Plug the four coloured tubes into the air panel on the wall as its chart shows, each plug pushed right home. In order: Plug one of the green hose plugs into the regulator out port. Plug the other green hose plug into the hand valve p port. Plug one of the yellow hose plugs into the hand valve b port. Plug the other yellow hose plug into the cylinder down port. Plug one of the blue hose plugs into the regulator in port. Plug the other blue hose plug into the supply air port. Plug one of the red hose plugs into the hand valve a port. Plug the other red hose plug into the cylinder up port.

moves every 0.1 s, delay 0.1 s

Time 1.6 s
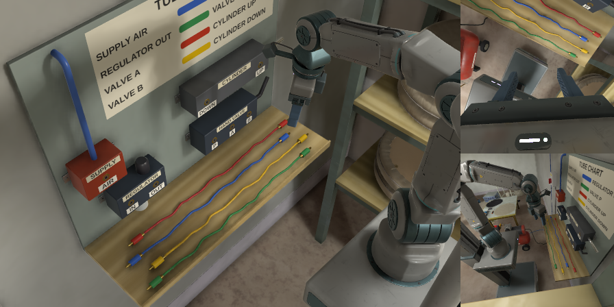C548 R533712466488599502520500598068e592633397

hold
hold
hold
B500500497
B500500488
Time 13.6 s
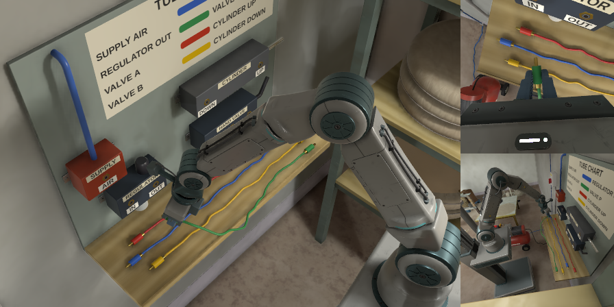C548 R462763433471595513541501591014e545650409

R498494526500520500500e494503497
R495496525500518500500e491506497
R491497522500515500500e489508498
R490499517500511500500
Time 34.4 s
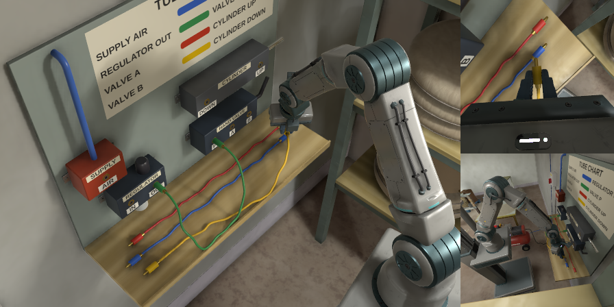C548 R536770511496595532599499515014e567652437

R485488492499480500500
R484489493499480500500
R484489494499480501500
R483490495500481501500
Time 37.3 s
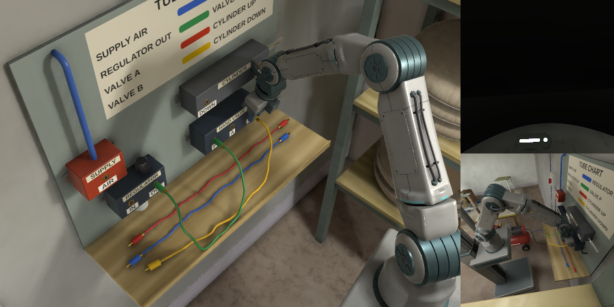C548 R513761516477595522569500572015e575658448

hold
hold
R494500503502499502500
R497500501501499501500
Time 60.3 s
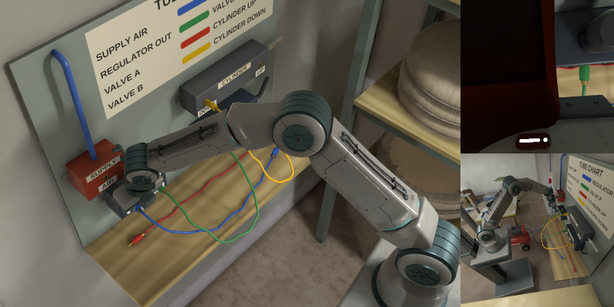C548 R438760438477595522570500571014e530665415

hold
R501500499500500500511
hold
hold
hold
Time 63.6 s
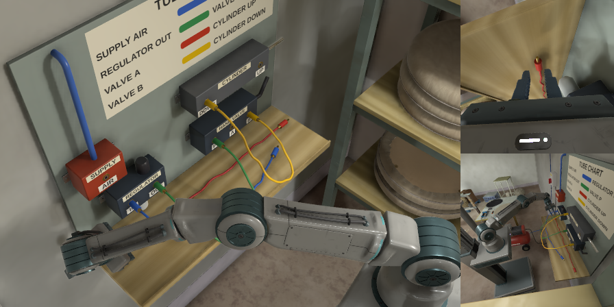C548 R434782427524574562434466567025e503711395

hold
hold
R500500500
hold
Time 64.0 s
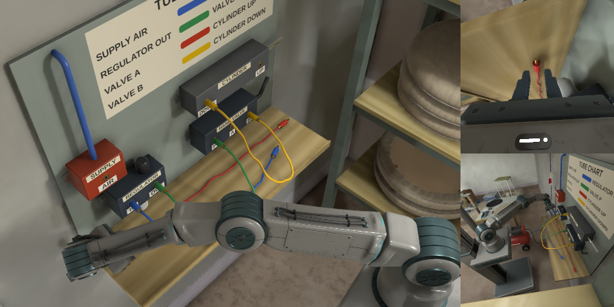C548 R433783428524574563433466566025e503712395

R501501501
R505505507
R510510514500501500494
R511512517e503495517
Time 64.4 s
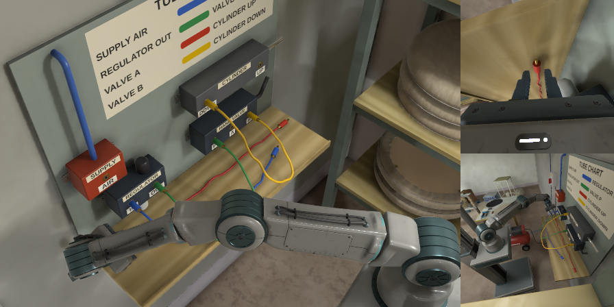C548 R435785430525574563433466566019e503710397

R508511514e502498513
R503509509
R500507504
hold
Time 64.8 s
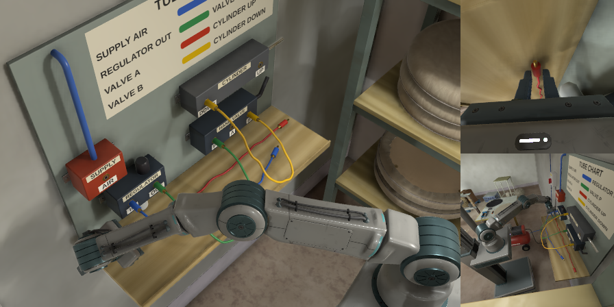C548 R437789434525574563434466566019e504711400

hold
R507502493495499502500
R516502486490498503500
R523502481486498503500
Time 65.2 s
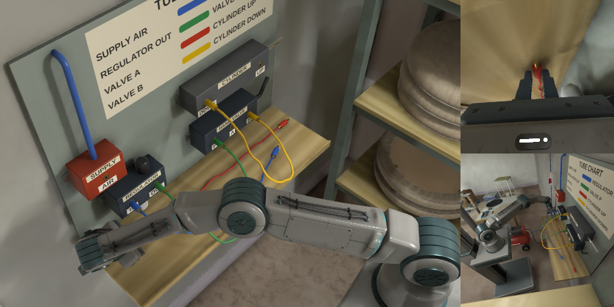C548 R440789432522578558433469568018e505704403

R524502482484498504500
R524503484483498505500
R524503486483498505500
R524503486483499504500
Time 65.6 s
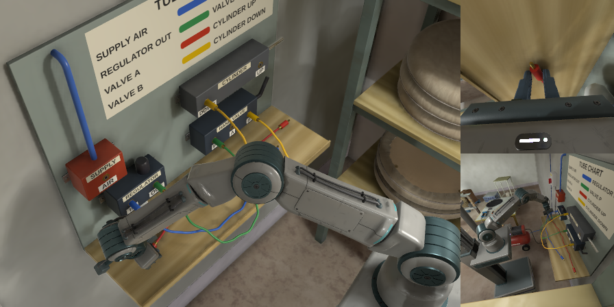C548 R449790425515590540433479571019e513688411

R523503488483500504517
R522503489484500505500
R518502492486500505500
R511502495
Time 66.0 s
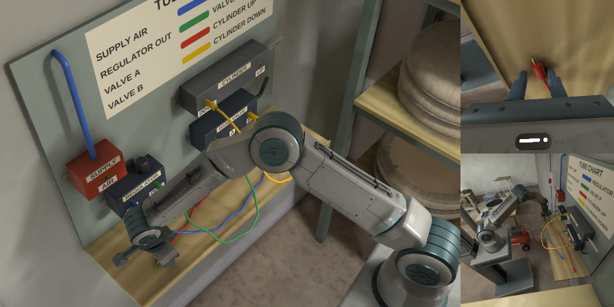C548 R457791420508598519433491574036e522680421

R504501499497500500500
hold
hold
hold
hold
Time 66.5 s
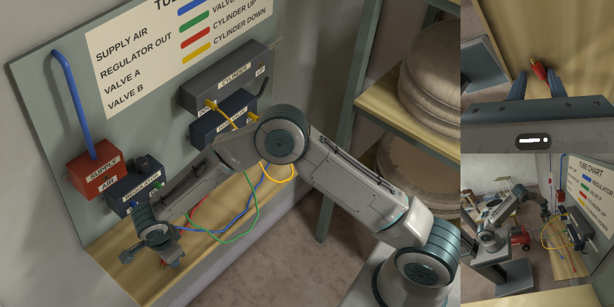C548 R458791420508598517433493574036e522679422

R501485499500503500500e506493502
R504469496500507500500
R509453493500512500500
R514448491501516499497
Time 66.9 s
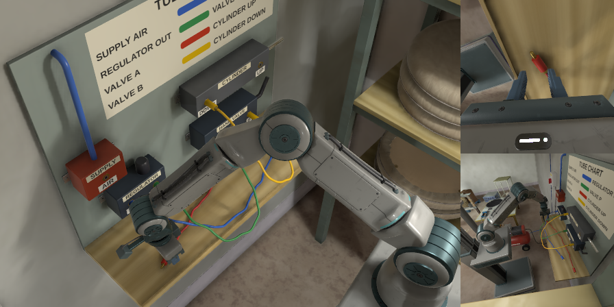C548 R460780418510598516440493580036e526673421

R519447492501519499500
R523450495500520498500
R527456502500520498500
R530461508500520497500
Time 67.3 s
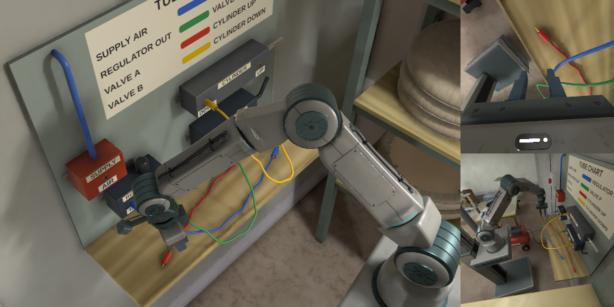C548 R469760417516598514464493593033e537660417

R532466513500521497500
R534469516500521498500
R536473519500521498500
R537475520499520498500
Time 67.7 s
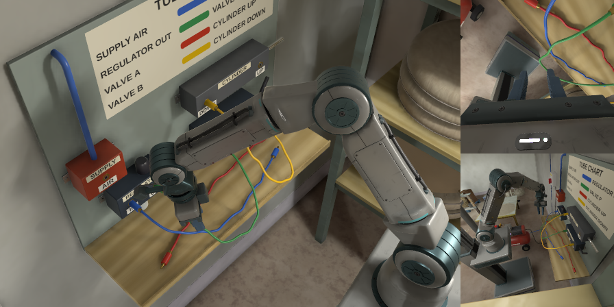C548 R483747423522597508492493599033e549650416

R537476522499520498500e530484502
R537477523499521498497
R538479525499521498500
R537481526499520498500
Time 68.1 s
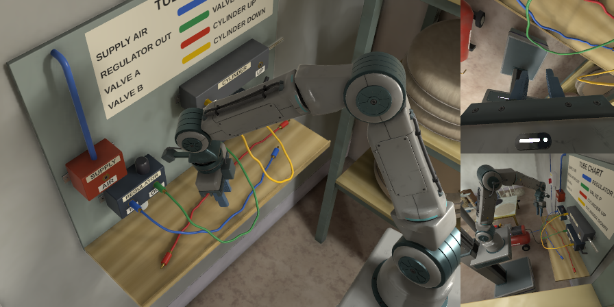C548 R498737432525597500521495598030e562643416

R537483527499520498500
R537485528498520498500
R536488530498521498500
R535491532498521498500
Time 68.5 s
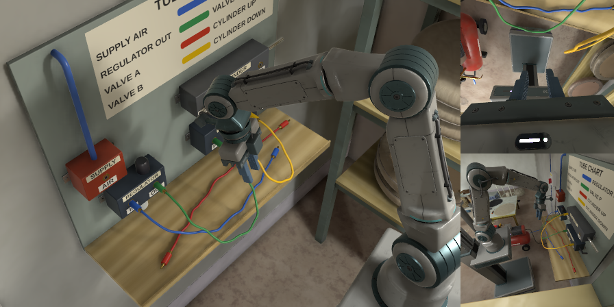C548 R513731443526596490548496587030e571640414

R532497535499520498500
R531502538499520498500
R529509541499520499500
R527513543498520499497
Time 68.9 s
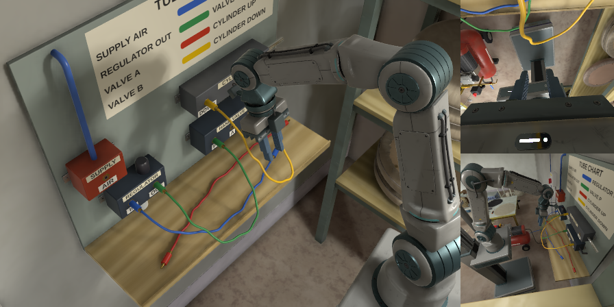C548 R526732459524595481571496570030e575640419

R525517544498520499497
R524519546498520499500
R522521546499521500500
R521523546499521500500
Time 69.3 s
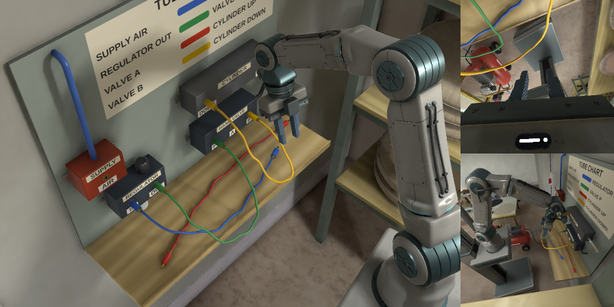C548 R536739477517594472588498547027e575646431

R519525545499520500500e503522537
R516526544498520500500e504525538
R513528542498520500500
R509530538499520500500
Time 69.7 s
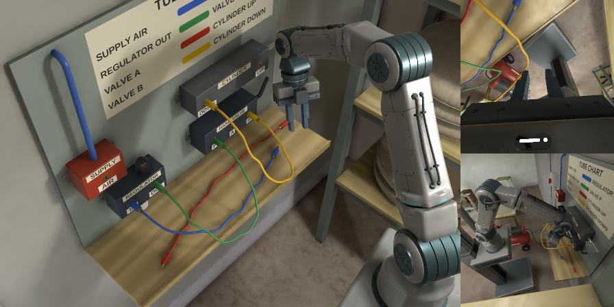C548 R543750495508593465598498519027e576656446

R502534533499520500500
R496536528499521500497
R489540522499521501500
R483541518499520501500
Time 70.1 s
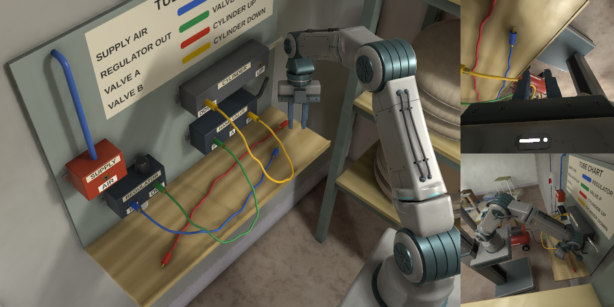C548 R542764507497592462599499490024e575668458

R479542515499519501500
R478542512499519501500
R481535509499516501500
R485526506500512501500
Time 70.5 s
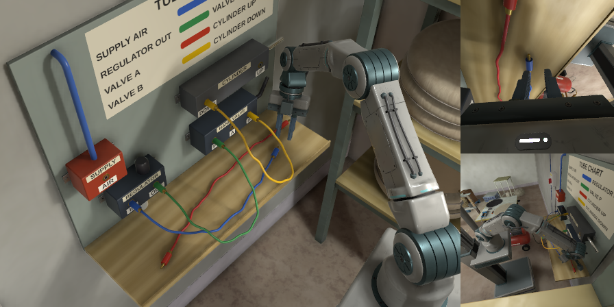C548 R534781512487591462593499465024e571681466

R491514504500506501500
hold
R500500500
hold
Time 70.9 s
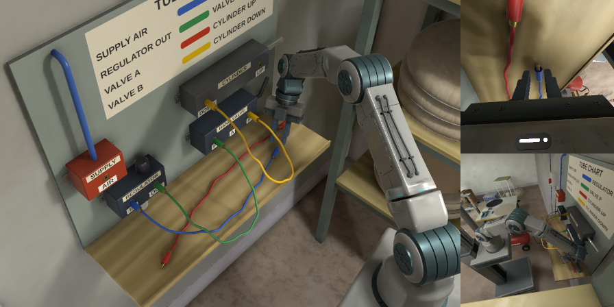C548 R532785513484591463591500460024e571684467

hold
hold
R498504492
R495508484
R494511482
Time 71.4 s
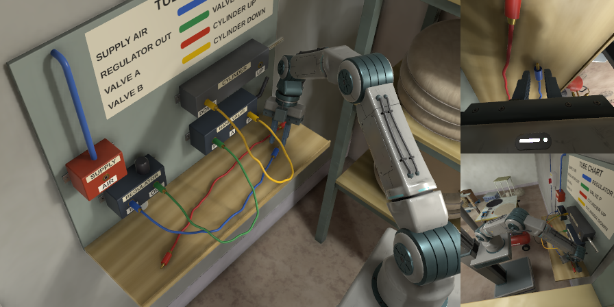C548 R531786510484591463591500460024e570682466

R496511487501500500494
R503508491505496499500
R509504492509491497500
R511501493513489495500
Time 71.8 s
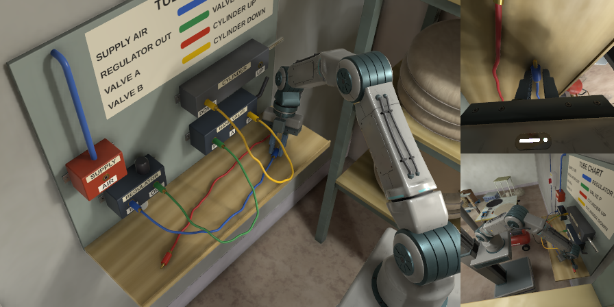C548 R531790506487594468594501465018e569679463

R511501494515490495500
R510501495516491495500
R510501496517492495500
R508501496517492496500
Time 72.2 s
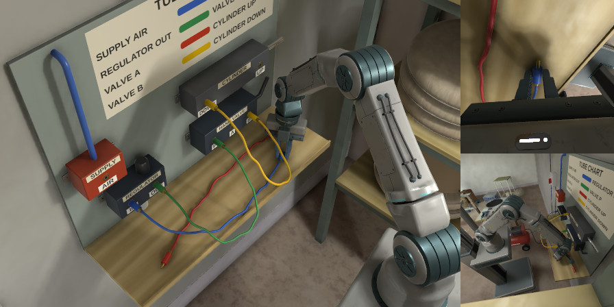C548 R536790504497599488597500477018e565669455

R507501496518493496500
R507500496518493497500
R507498497518493497500
R507497497518494498500
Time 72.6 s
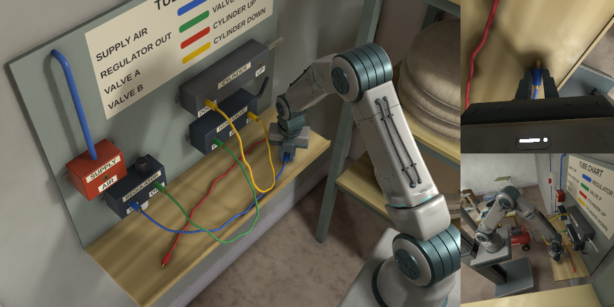C548 R539790502501599513599500487018e560662446

R506498498516495498500
R503499498510497499500
hold
hold
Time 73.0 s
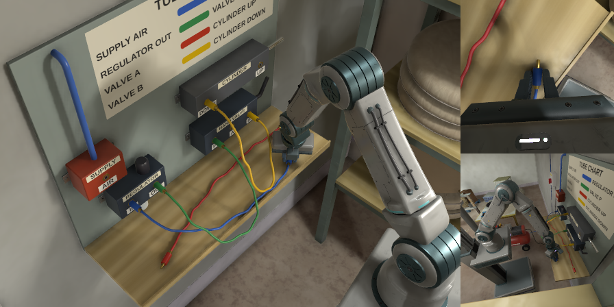C548 R540790501501596528600501492018e555660439

hold
hold
R500502499
R500503497500500500491
R500503497500500500491
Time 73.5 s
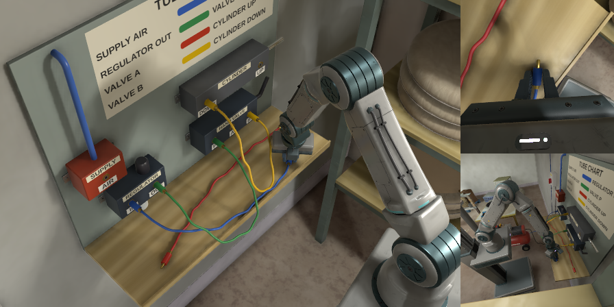C548 R540790501502596528600501492018e554660439

R500501498500500500492
R500501499500500500493
R500501500500500499493
R500501500500500499493
